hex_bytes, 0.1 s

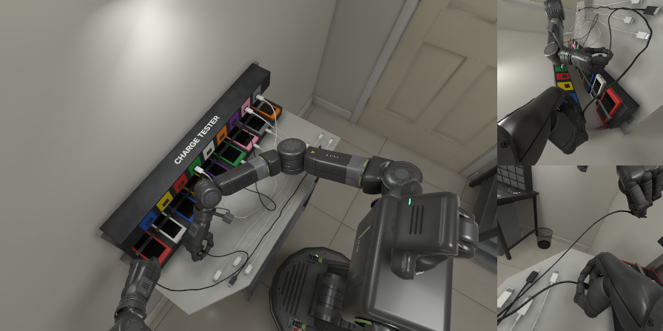R -150 988 205, 20 93 -30, -65 -10 -75, 0, tips 16 39 106, 19 52 109, 7 45 64, -10 43 57, -22 42 52. L -311 850 134, -59 71 39, -56 0 -83, 5, tips 17 -33 106, 18 -60 108, 6 -45 63, -10 -43 56, -22 -42 50. Base. Camera 1049, -1 88 48, 100 1 0

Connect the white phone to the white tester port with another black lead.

7AF8037E67FF7BE817FFD800800800800800800800800800800800800800800800800800800800800800FFF800800800800800800800800800800800800800800800800800800
